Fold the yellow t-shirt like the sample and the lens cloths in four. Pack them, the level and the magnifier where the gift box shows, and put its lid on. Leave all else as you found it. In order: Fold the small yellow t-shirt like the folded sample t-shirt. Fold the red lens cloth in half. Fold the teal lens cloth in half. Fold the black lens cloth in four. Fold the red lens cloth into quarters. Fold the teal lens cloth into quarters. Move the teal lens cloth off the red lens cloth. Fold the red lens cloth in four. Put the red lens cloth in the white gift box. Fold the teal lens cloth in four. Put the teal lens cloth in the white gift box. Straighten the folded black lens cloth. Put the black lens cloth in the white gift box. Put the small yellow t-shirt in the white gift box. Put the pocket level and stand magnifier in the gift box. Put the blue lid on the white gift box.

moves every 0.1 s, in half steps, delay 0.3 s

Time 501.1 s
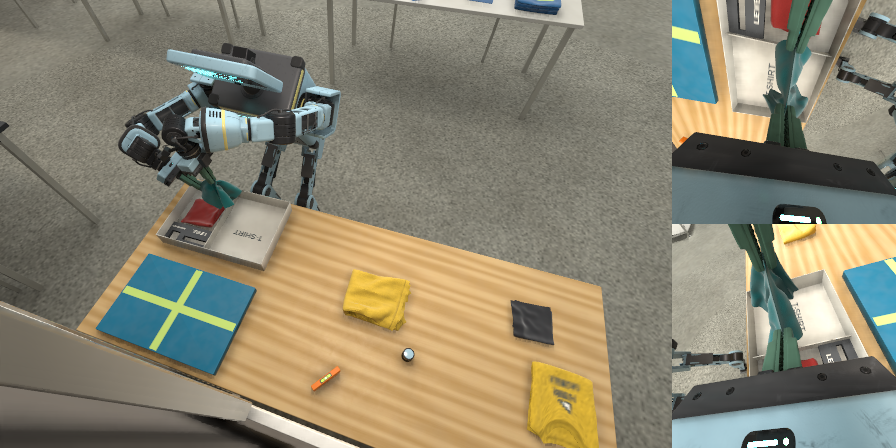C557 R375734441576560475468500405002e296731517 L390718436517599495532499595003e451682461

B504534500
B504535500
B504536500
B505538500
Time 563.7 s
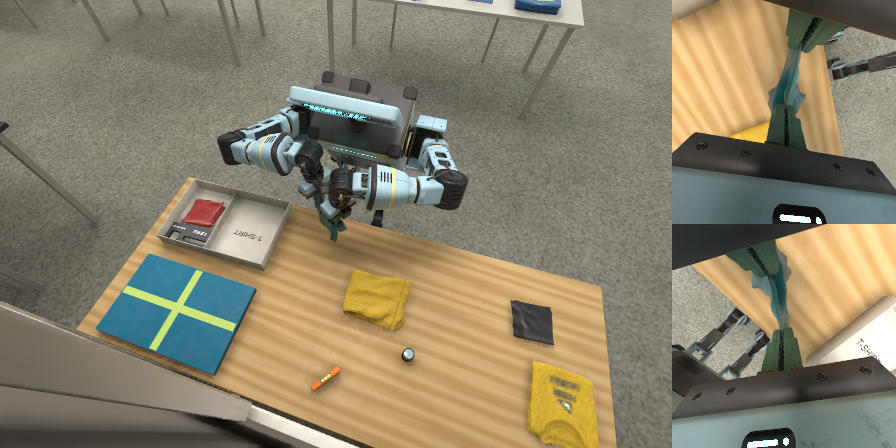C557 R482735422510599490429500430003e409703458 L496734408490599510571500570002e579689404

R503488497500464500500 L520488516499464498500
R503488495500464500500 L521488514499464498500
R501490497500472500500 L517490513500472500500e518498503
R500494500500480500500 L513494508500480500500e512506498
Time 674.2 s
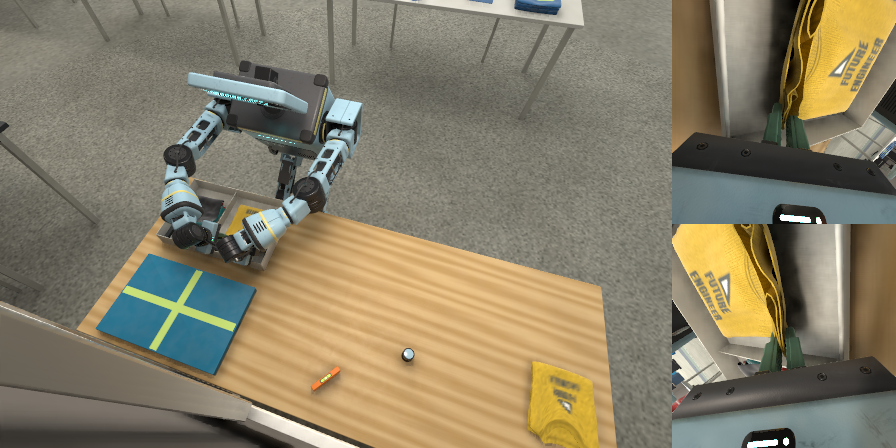C557 R386777413518586547473550418007e353721461 L419776402514587548527450582008e473722423

hold
L500500500
R500498500500500500510 L500500500500500500510
R499498498 L499500498
R499498498500500500512 L499498496500500500511
R499498498
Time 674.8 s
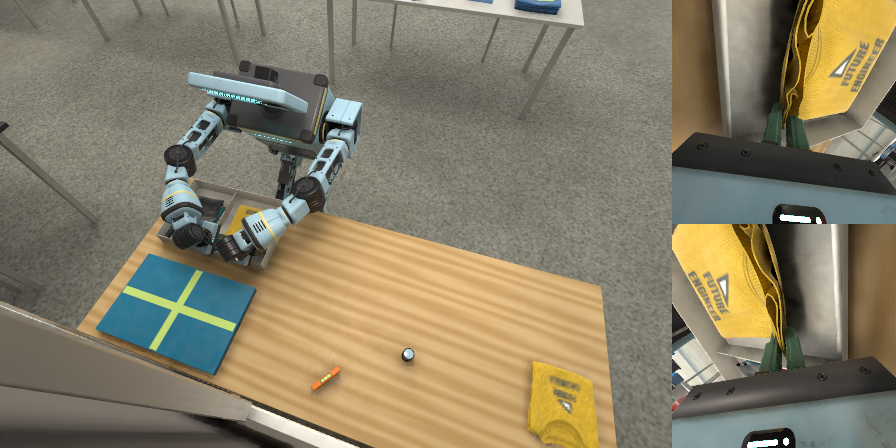C557 R386778413517587547473550418010e354721461 L419776402514587548527450582011e472722423

R499498498500500500503 L499498498500500500504
R501498497 L499498498
R501494496498500501500 L499494496498500501500
R498488492494500502500 L498488492494500502500
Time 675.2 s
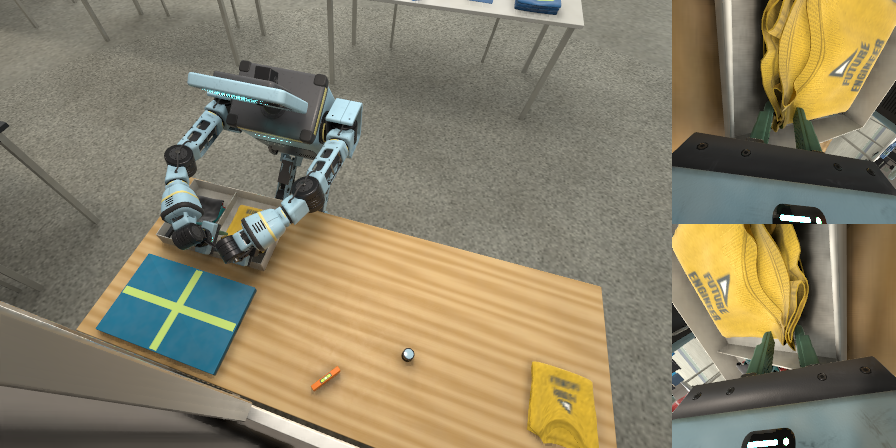C557 R386777413517587547473550418029e354721461 L419776402514587548527450582028e472722423

R495482489490500503500 L496482489490500503500
R494480487489500504500 L496480487489500504500
R495478485489500504504 L496478487489500504500
R496474487487500504500 L495474485487500504500
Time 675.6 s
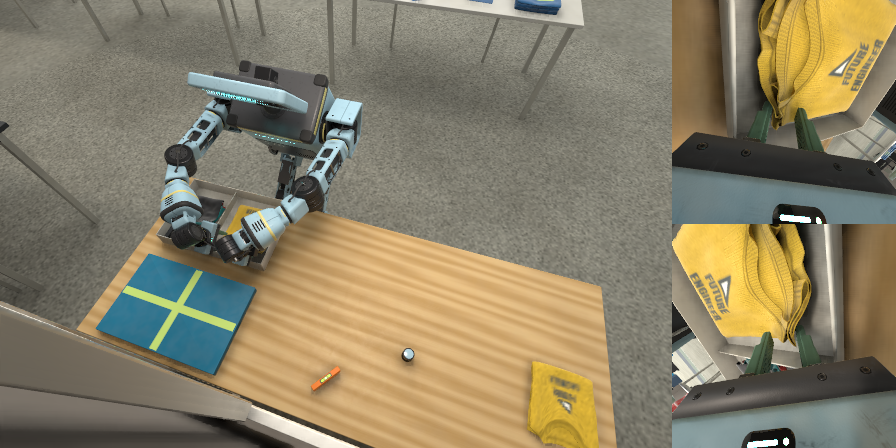C557 R386776412517588545473548417032e354720461 L419775401513588546527452583032e472721423

R496472489485500505500 L496472487487500504505
R494468487485502505500 L496468487485500505500
R496464489483500505500 L496464489481500506504
R497460490480500508500 L497460490480500508500
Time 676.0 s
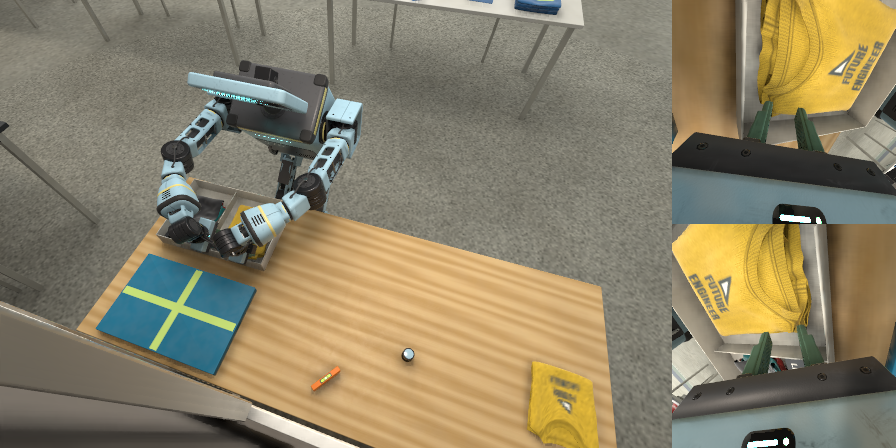C557 R385771409514592537472540413036e352716462 L418770398511592538529461587032e474716423

R499456498478500509503e475454520 L499456496480500508503e537454499
R502450506477500507500e470446526 L501452504475500508500
R504450513475500508505e465454530 L504450511475500508506
R505456517477500507500e466462532 L505456517477500507500
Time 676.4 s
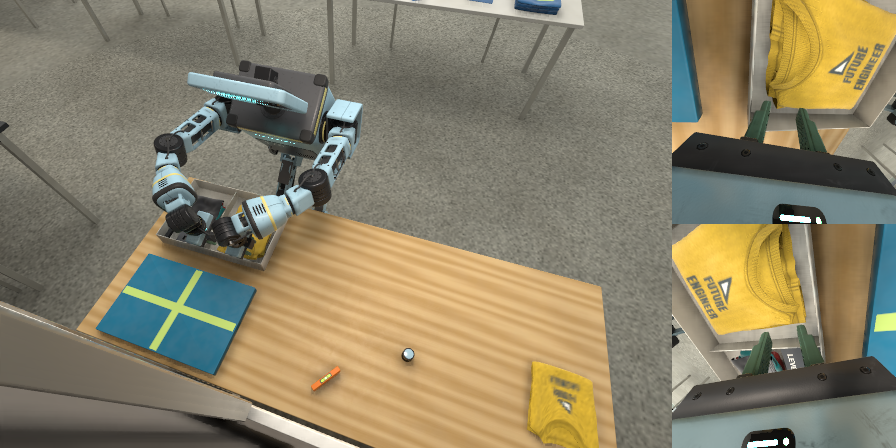C557 R384763406510597524470526408036e348710464 L417762395506597525530474592036e479710422

R506466519481500506500 L506466519481500506500
R505476515487500504500 L505478515487500504500
R503488510 L502488508494500502500
R501496502498500501500 L501496504
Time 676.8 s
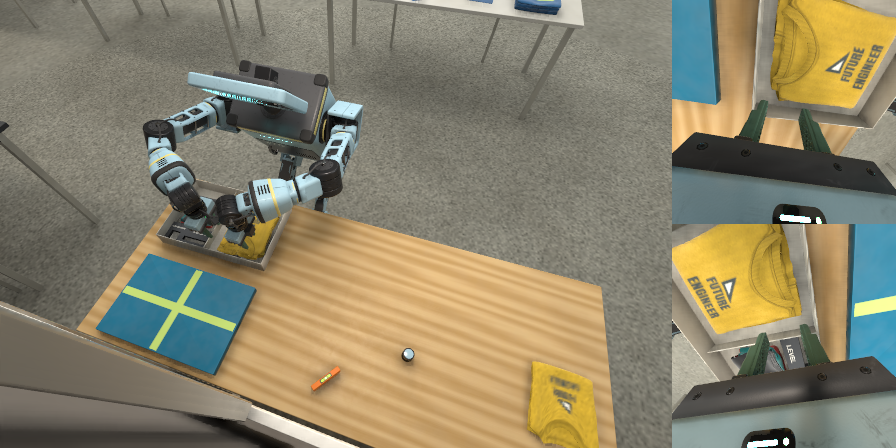C557 R385752409503600504469505405044e340698472 L418751398500600505531495595044e491697423

R500500500500500500505 L500500500500500500505
L500500500
R500500500500500500497
L500500500500500500497
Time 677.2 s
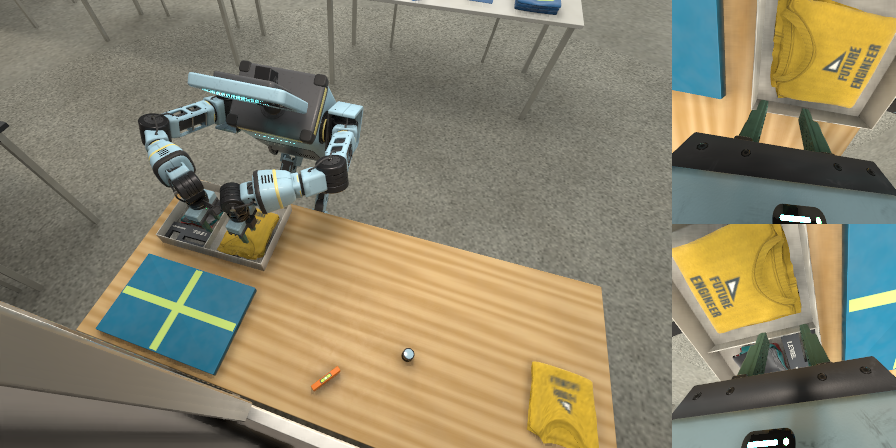C557 R385750411501600499469500405044e338697474 L418748400499600500531500595044e493696423

hold
hold
L500500500500500500507
B500502500
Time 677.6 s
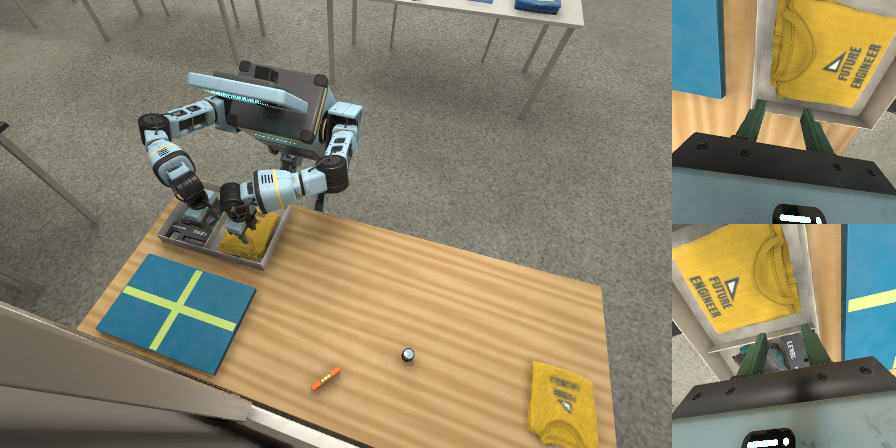C557 R385750411501600499469500405046e338697474 L418748400499600500531500595049e493696423

B501504500
B501506500
B501508500
B502510500
B503512500
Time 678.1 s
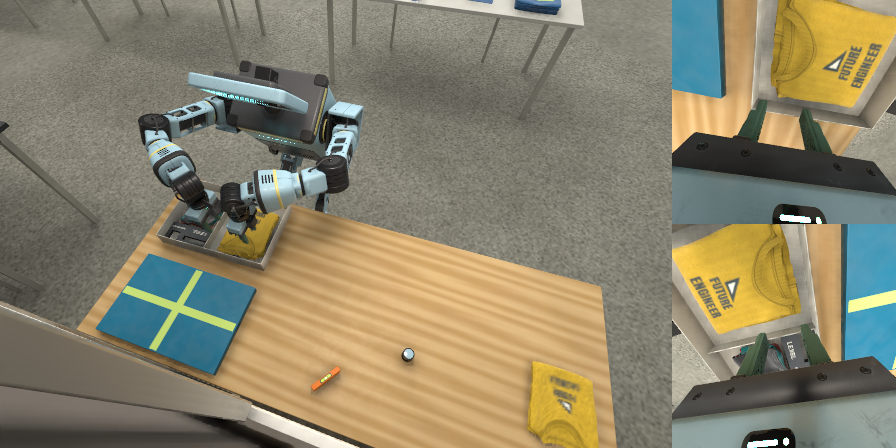C557 R386750410501600499469500405046e340697473 L419748399499600500531500595046e494696422

B503514500
B503516500
B503518500
B503520500
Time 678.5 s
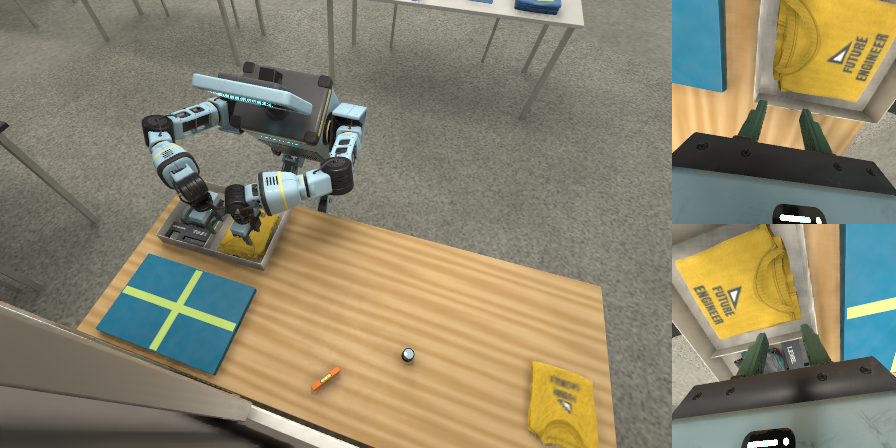C557 R390750408502600499469500405046e344697470 L423748397499600500531500595046e499696420

R502500499 B503521500
B504522500
B505524500
B505526500
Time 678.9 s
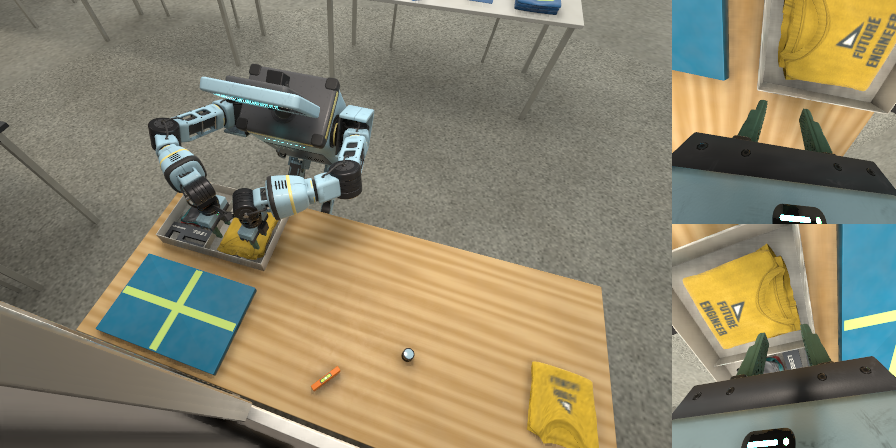C557 R398750404501600499469500405046e352697466 L431748393499600500531500595046e506696416

B505528500
B505529500
B506530500
B506532499
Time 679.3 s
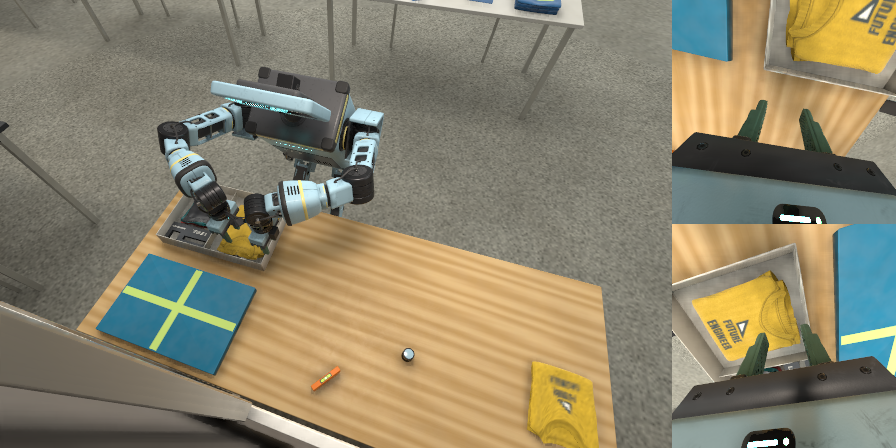C557 R407750399502600499469500405046e362697461 L441749388499600500531500595046e517696410

B506533499
B506534500
B506535500
B506536500
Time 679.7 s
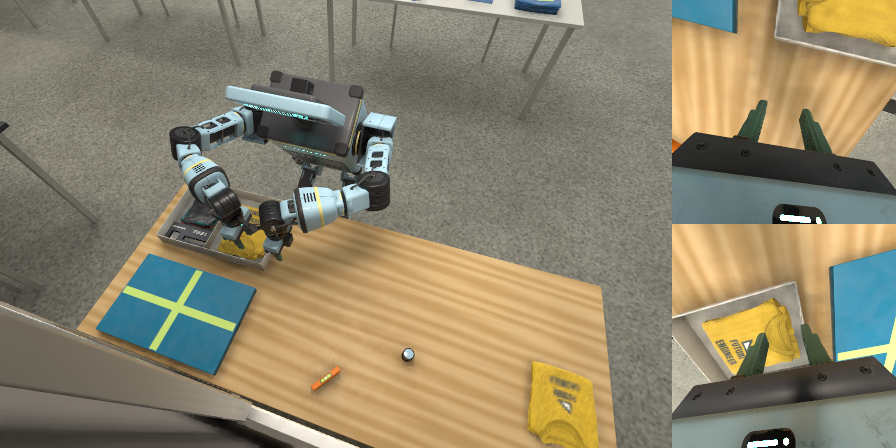C557 R419750393502600499469500405046e375697454 L453749381499600500531500595046e529696403

B507537500
B507537500
B507538500
B507539500
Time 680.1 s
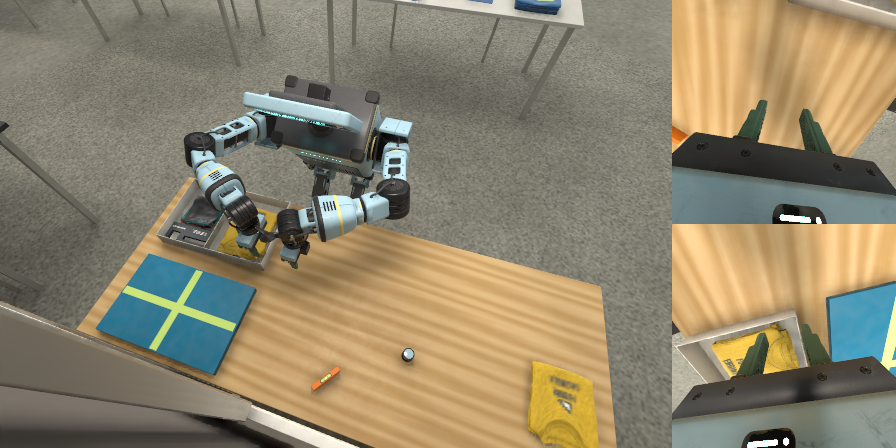C557 R434750385501600499469500405046e389697447 L467748374499600500531500595046e543696396

B507540500
B507540500
B508540500
B508540500
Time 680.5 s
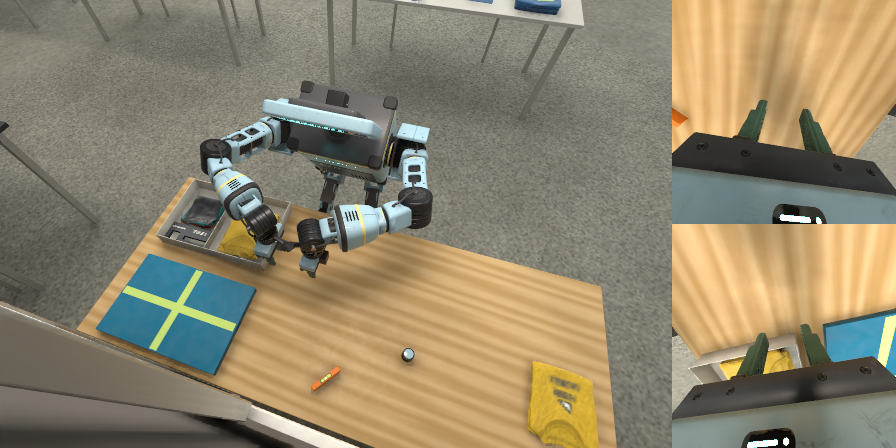C557 R447750378501600499469500405046e400697441 L480748367499600500531500595046e554696390

B507540500
B507541499
B507541499
B507540500
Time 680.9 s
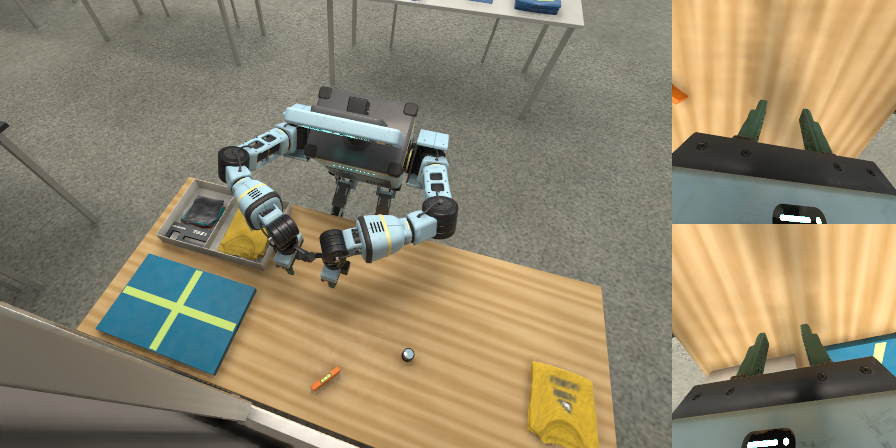C557 R463750369501600499469500405046e416697432 L496748358499600500531500595046e570696381

B507539500
B507538500
B507538500
B507538500
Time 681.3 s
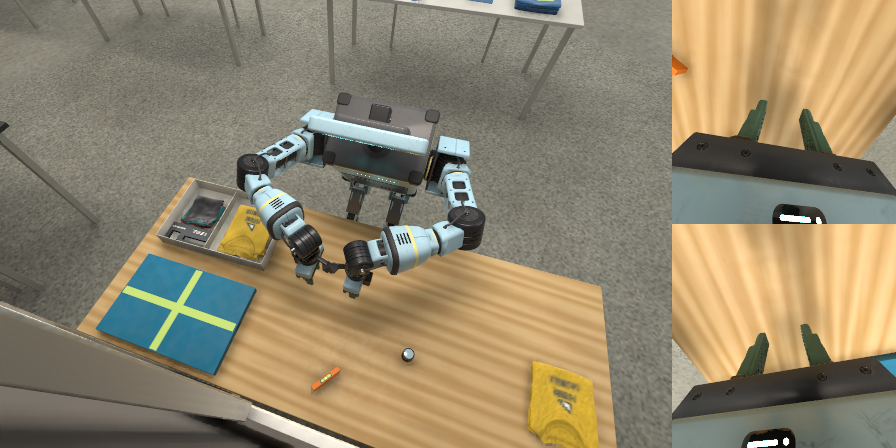C557 R479750361501600499469500405046e432697424 L512748350498600500532500595046e586696373

B507538500
B507536500
B507535500
B506534500
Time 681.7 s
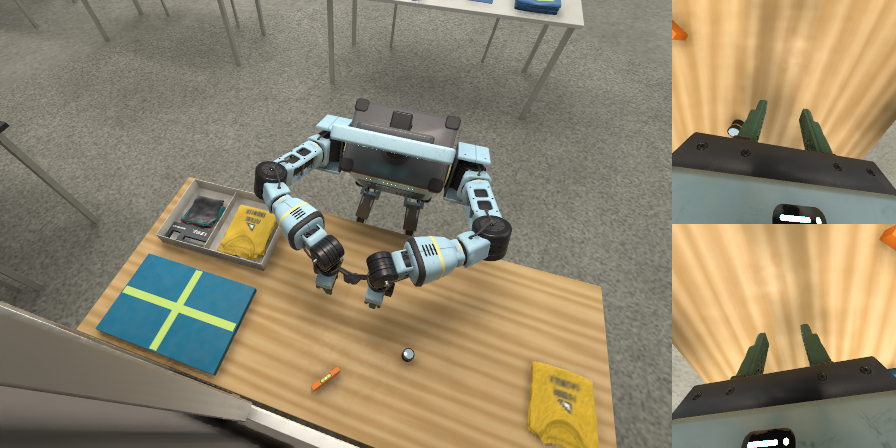C557 R494750353501600499469500405046e447697416 L527748342499600500532500595046e601696364

B506534500
B506532500
B506531500
B505529500
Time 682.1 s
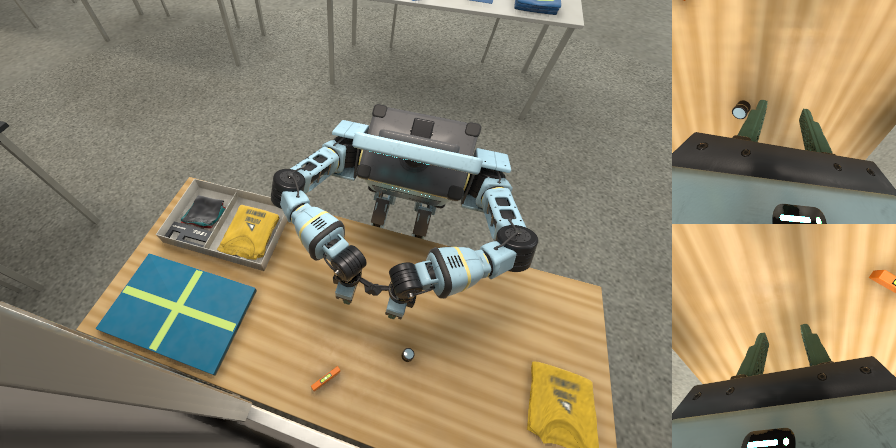C557 R508750345501600499469500405046e461697408 L541749334499600500532500595046e615696357

B505528499
B505527499
B505525500
B504523500
